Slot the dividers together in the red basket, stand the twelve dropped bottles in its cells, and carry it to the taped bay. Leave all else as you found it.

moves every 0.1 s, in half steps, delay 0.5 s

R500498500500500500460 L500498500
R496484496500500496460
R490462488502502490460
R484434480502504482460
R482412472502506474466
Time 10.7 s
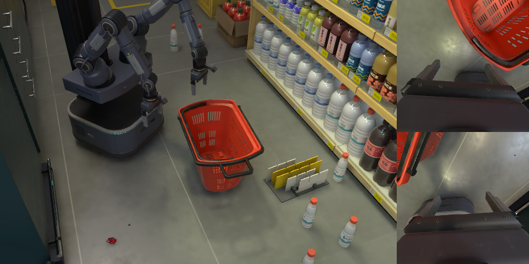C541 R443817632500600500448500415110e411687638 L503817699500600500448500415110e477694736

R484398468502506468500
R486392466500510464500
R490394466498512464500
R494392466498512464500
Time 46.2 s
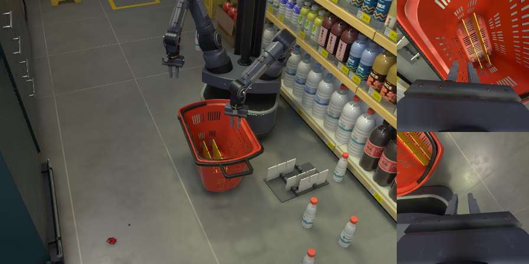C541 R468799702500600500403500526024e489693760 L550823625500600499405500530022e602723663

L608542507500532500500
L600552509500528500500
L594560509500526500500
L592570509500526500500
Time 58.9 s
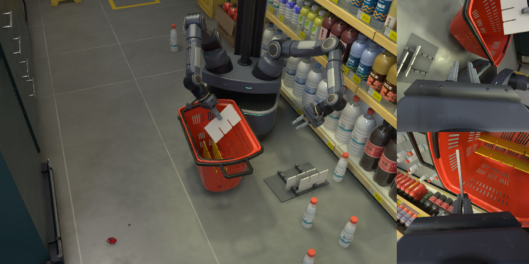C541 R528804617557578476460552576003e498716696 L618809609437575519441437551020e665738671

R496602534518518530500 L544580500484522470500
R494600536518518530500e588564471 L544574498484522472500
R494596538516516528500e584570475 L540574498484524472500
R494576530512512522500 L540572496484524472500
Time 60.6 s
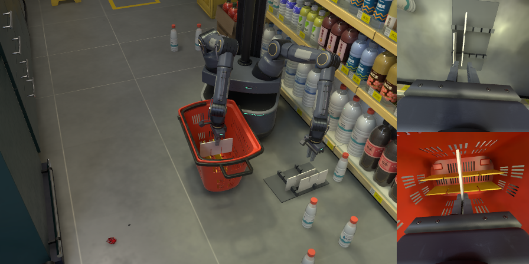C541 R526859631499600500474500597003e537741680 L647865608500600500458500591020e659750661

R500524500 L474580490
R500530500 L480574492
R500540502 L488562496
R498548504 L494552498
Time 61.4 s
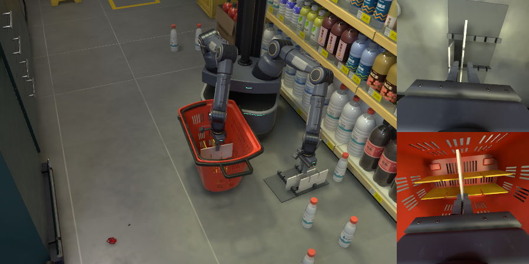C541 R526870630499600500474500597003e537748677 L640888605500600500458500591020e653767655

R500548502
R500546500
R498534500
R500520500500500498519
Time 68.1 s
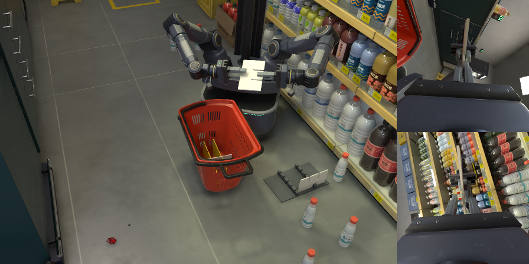C541 R555742622597492476514596523023e471723706 L566742618403508524486404478003e656724674

hold
L500498502500500500521
hold
hold
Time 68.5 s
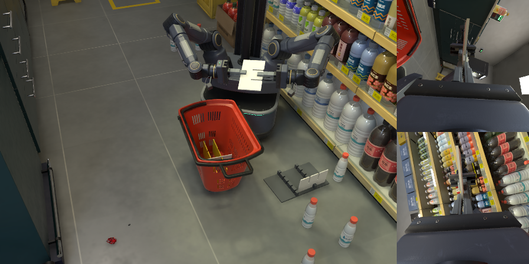C541 R555742622597492476513596523003e471723706 L566741618403508524487404477003e656724674

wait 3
R488500506500500502500 L512498498e508508498
R466504510502500504500 L538496492
R446510510508502512500 L566498485494500496496
R444520506514504522500 L582504483488500492500
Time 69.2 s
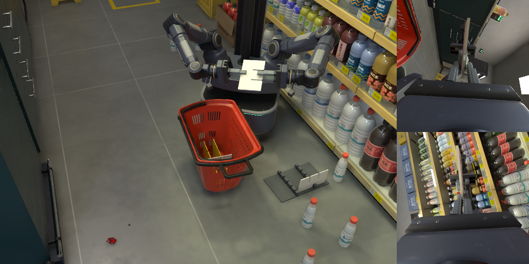C541 R555742622597492476514596523003e471723706 L566741618403508524487404477025e656724674

R450528500518508530500 L584514481480498486500
R458534494520508534500 L580532483474498480500
R464538488520510534500 L570548487470500476500
R470544484518512532500 L566564489470502476500
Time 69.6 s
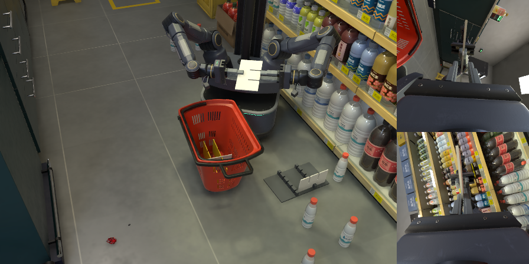C541 R550743623597495475512596524003e470722708 L572741617403508524487403477024e658725674

R474548480518512532500 L562576491472504474500
R480552480520512532500 L560586494474504472500
R482556478520514532500 L560596496474506470500
R484560478518514530500 L556600496476508470500
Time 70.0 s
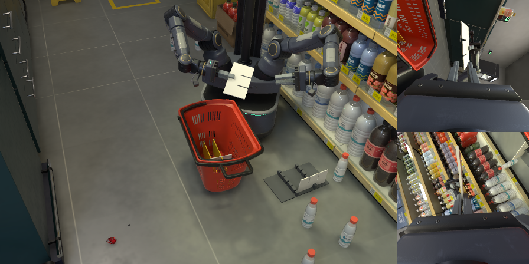C541 R541749623594518471493593537003e472716713 L588746613405522521476403492020e661724677

R484566478520516530500 L556606496478508468500
R486572480520516532500 L554608496480510468500
R488576482520516532500 L556606498480512470500
R490582484520516530500 L556606496482514470500
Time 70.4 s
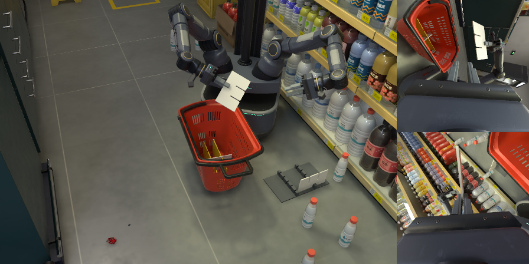C541 R536760618584543468477583551003e477712712 L601763611411543516459410512020e663725678

R492586486520516530500 L556604496482516470500e506526486
R492590488520514530500 L554602496484516470500e504526484
R492594492520514528500 L556600496484518470500e504526484
R492602494520516528500 L558600496484520470500
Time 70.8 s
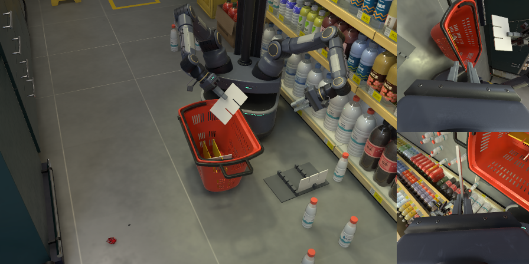C541 R532774614569565467466569565003e484711708 L613785610424563514442424529020e664727678

R494610498520516530500 L560600496484520470500
R496612500520516530500 L560594496486522470500
R498614504520516528500 L560590496486524470500
R498612506518516526500 L558584496486524472500
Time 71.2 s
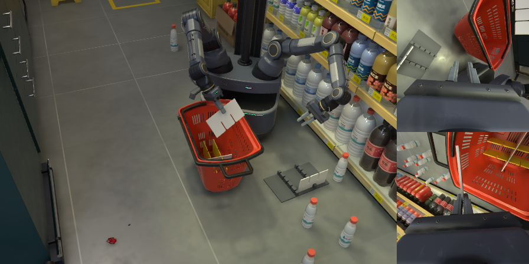C541 R531792611550582472461550577003e494713700 L625807609440579512432441544020e665732675

R498612508518514524500 L558580498488524474500
R498614512518514524500 L558580498488526474500
R500610514516514522500 L556574496488528476500
R502608514514512522500 L554570498488528476500
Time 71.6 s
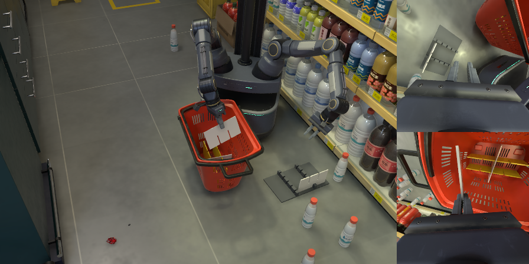C541 R530812610532593480462532587003e506720690 L636825608457589511430459558020e665737671

R502596514512510516500 L552568500488528476500
R502576512508506510500 L548566500488528478500
R502548508 L544558500488526482500
R502520504500500502500 L536546502492518488500
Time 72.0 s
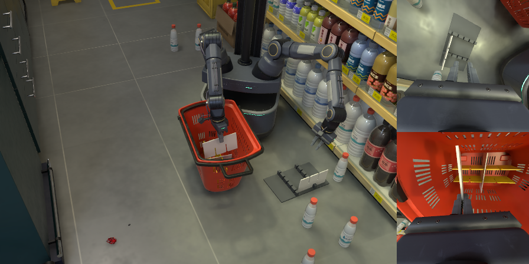C541 R530839612511599492469511594003e518733681 L649845607478597509438479575020e665744668

L522530504496510492500
L510514502498504496500
hold
hold
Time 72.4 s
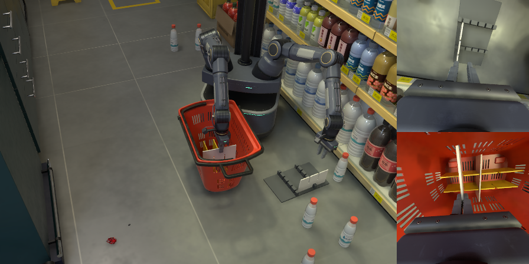C541 R530858614500600500474500597003e527748676 L660860606495600503453495588020e664750665

hold
hold
L500496500
hold
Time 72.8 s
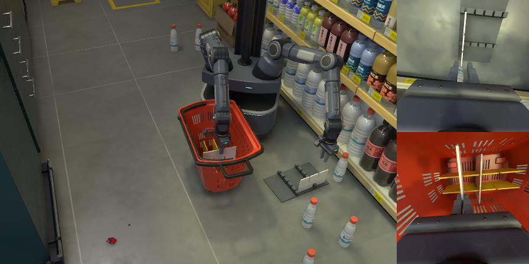C541 R530859615500600500474500596003e528750675 L664865606500600500459500591020e665753664

L500496500
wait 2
R504516502 L492518496
R506532504 L484540494
R506536506 L474566490
R502524502 L472578488e484574478
R500524500 L472582490
R500528500 L482574492
R500540500 L488562494
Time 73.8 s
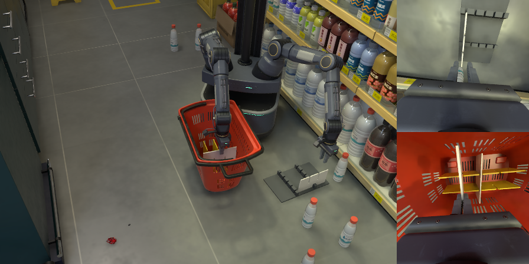C541 R531862615500600500474500596003e528751675 L663868606500600500459500591020e664754664

R500548502 L496552498
R500546502 L500544500
R500536500 L500538502498500500480
R498536500 L500522500
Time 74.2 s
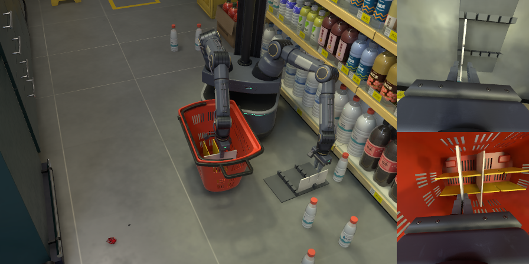C541 R531868615500600500474500596003e528756674 L658884604500600501458499591020e661768659

R498540500
R500546500
R500546500
R500536502
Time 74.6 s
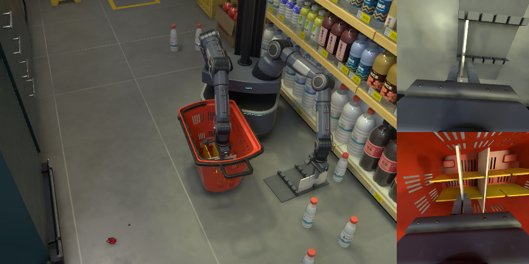C541 R531877615500600500474500596003e529764673 L657895603500600500459500591020e658779658

R500518500500502500519
R500508500
R500502500500500500500
hold
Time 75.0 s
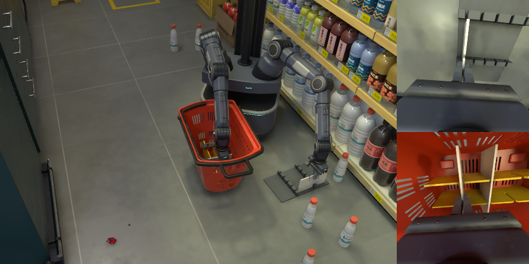C541 R531886615500600500474500596003e528772672 L657897603500600500459500591004e658782658

hold
hold
hold
hold
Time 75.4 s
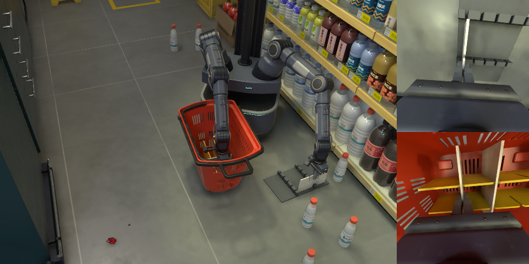C541 R531890615500600500475500597003e528778673 L657897603500600500459500591003e658782658

R500472500 L500472502
R500442500498500498500 L500444502
R502412498496496490503 L500414500
R504402500494492482500 L500400500
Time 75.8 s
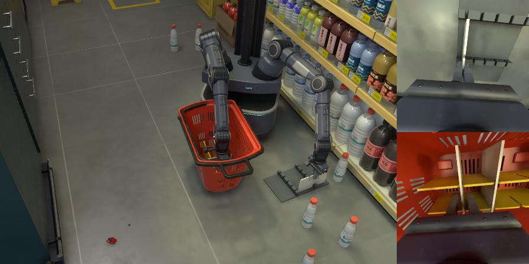C541 R531890615500600500474500597022e528779673 L657897603500600500459500591003e658782658

R504392496490490474500 L500386500
R506396498490490468500 L498386502502500502500
R506400496488488466500 L492386502508492508500
R506404496486488466500 L484390504512482514500
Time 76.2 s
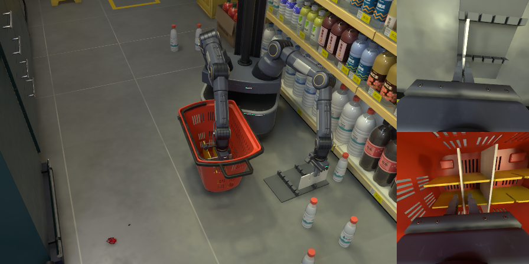C541 R531885615500600500474500597022e528772672 L657892603500600499459500591003e659776658

R506400494484488464500 L474388504516476520500
R506402496484490464500 L464390506518474524500e508464518
R504404498484490464500 L454394506518476524500e506472514
R504404498484490466500 L448398508518476524500
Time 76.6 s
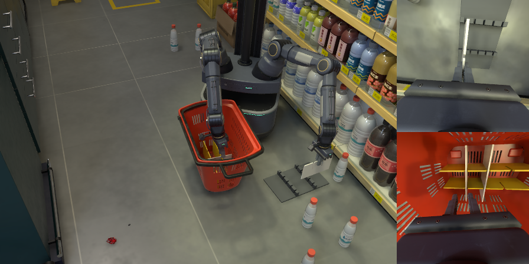C541 R532862614520598493469513594025e517752674 L657867603499600500458499591003e661758661

R504404500484490466500 L440404508518476524500
R504402502482492466500 L434404509518476526500
R502406504480492466500 L428408511518478526500
R504406506480492466500 L428410513518480526500
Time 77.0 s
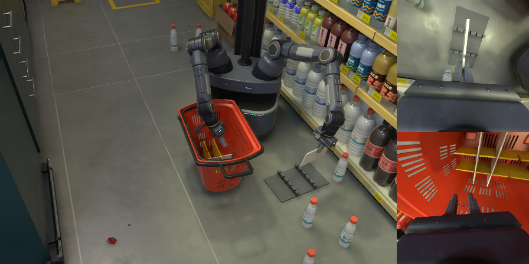C541 R534842613544589485467532589025e500740680 L651845604484598510445482581003e662747665

R504404508478492466500 L424412515520480528500
R502404510478492468500 L424416515520480528500
R504404512478492468500 L424416515520482528500
R504402514476492470500 L422414517520482526500
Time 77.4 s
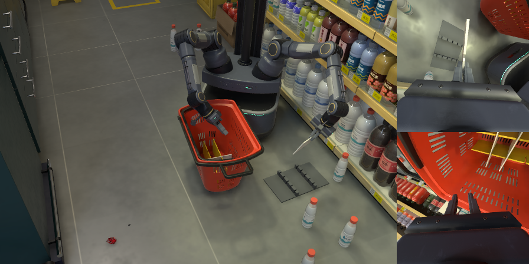C541 R535822613564573478471550581025e485735688 L638825606465592518437463568003e662741667

R504402518476492470500 L424416517522482526500
R504398518474492470500 L424414519522482528500
R506402520474492472500 L428416519522484528500
R506396522472494472500 L426414519524484528500
